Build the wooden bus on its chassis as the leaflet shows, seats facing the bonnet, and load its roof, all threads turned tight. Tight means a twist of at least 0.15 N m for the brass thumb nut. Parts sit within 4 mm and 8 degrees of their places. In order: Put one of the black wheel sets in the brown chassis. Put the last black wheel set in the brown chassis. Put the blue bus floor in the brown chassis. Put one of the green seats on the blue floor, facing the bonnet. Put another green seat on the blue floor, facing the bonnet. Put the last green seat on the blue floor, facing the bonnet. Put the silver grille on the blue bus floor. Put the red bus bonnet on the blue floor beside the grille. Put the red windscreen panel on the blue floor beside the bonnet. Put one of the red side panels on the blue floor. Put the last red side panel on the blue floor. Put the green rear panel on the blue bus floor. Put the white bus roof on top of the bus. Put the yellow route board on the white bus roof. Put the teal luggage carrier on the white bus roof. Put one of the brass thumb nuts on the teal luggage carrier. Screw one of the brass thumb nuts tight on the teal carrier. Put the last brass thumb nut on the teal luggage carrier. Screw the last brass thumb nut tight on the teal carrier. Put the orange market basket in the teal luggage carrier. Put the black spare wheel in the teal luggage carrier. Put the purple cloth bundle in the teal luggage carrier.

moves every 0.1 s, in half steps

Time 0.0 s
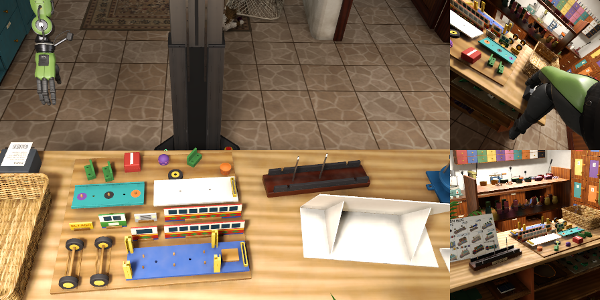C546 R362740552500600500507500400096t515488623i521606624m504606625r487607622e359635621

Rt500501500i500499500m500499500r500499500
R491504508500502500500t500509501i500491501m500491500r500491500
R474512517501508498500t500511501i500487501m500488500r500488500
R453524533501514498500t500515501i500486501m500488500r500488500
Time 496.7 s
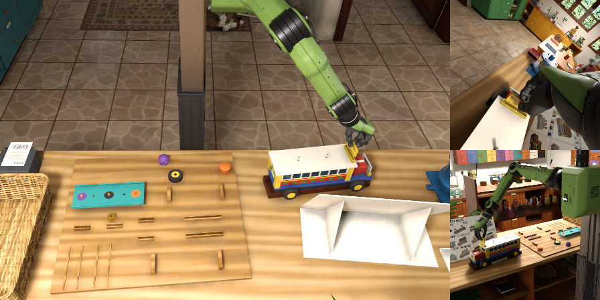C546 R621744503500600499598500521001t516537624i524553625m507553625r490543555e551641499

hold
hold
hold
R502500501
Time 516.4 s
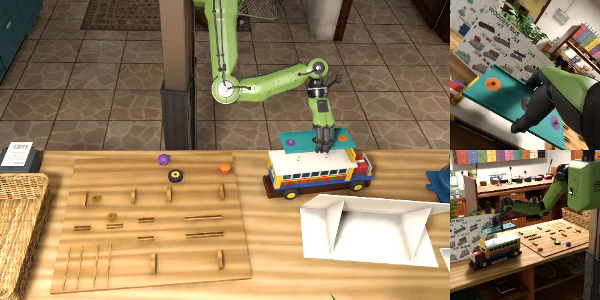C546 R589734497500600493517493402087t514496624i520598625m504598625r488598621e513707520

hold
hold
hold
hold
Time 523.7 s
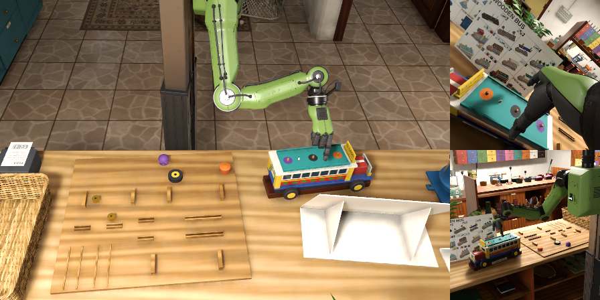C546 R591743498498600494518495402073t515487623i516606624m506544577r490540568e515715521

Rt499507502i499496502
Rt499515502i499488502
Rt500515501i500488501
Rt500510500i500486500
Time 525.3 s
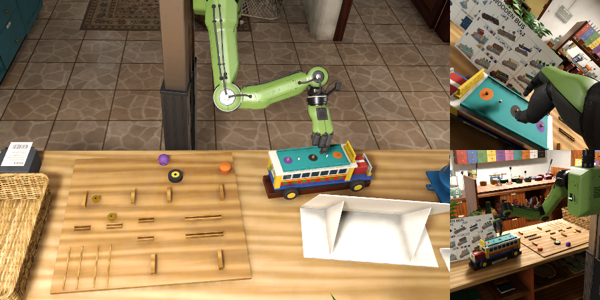C546 R591743498498600494518495402025t515519624i516573625m506544574r490540566e515715521

B486500506
R497498500 B475500511
Ri499501500 B465500514
B456499518
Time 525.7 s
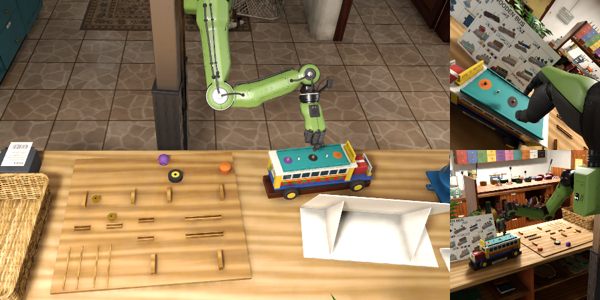C546 R585743501498600494520495402024t515520624i516574625m506544574r490540566e508715522

B449499522
B442499524
B437499526
B433498529
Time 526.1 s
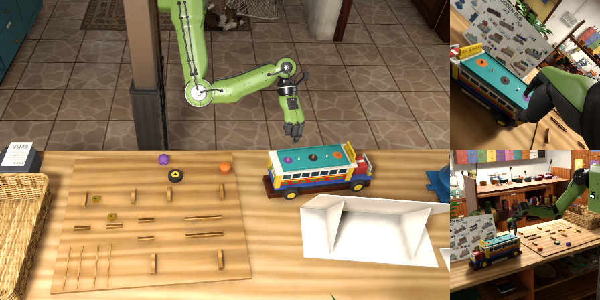C546 R567743510498600494528495404024t515520624i515574625m506544574r490540566e491715525

R497498500 B431498531
B430498530
R502500501 B431498529
B434498528
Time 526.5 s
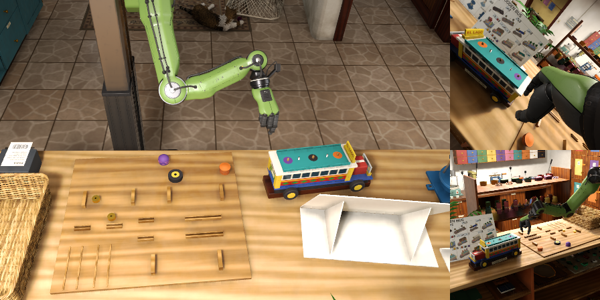C546 R547743519499600494537495407024t515520624i515574625m506544574r490540566e471715527

B438498526
B444499523
B450499520
B458499518
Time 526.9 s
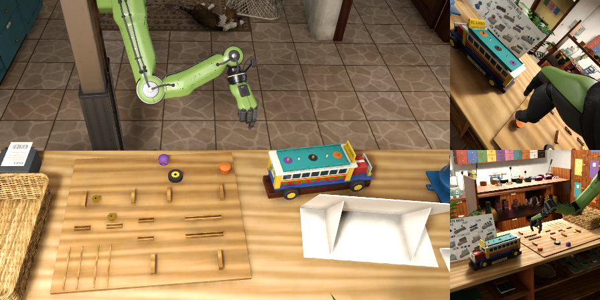C546 R530742524500600494543495410024t515520624i515574625m506544574r490540566e453715527

R501502498 B468499514
R503502500 B478500508
R506502500500500500500 B488500504
hold
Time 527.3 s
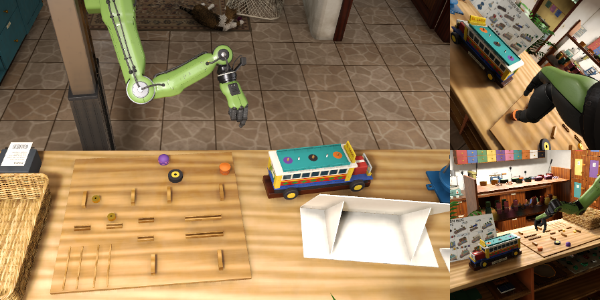C546 R524742525500600494545494411024t515520624i515574625m506544574r490540566e445715526

hold
hold
hold
hold
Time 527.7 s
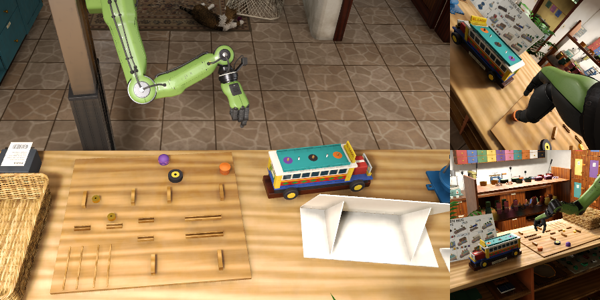C546 R525743526500600494545494411024t515520624i515574625m506544574r490540566e445715526

hold
hold
hold
R496516489497498500500
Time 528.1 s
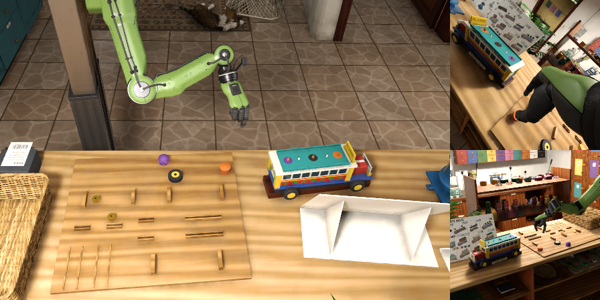C546 R525743526500600494545494411024t515520624i515574625m506544574r490540566e445715526

R488534474494494498500
R480556456491488498500
R472572441490484496500
R467576434490480496500
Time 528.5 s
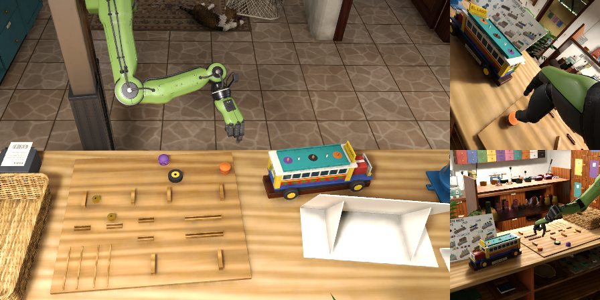C546 R520756515503599487553488416024t515520624i515574625m506544574r490540566e436713520

R464572431491478498500
R461568429493476499500
R460562428493474499500
R458556426496470499500
